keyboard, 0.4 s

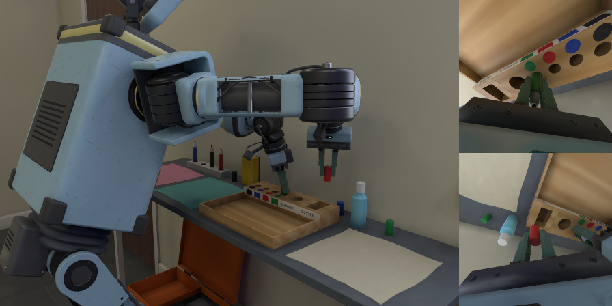R 265 292 1029, 6 98 16, -96 1 29, 19. L 169 379 1150, 27 96 -1, 6 0 100, 18. Base. Camera 452, 0 23 97, 100 0 0

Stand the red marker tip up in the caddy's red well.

R> x10 L> f1 x6
